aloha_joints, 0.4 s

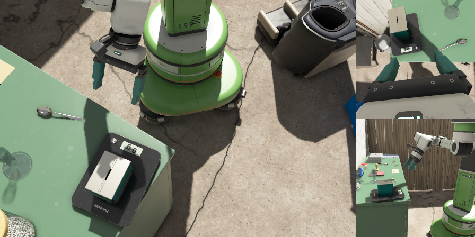R joints 139 88 -80 140 -105 70 39, 504 -317 184, 46 -33 -82, -58 -81 0, 93. Torso joints 390. Camera 927 -261 917, -40 9 -91, 22 98 0
[2.429, 1.538, -1.403, 2.441, -1.834, 1.223, 0.679, 0.99, 0.390]

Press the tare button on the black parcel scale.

[2.433, 1.540, -1.398, 2.441, -1.828, 1.223, 0.676, 1.00, 0.390]
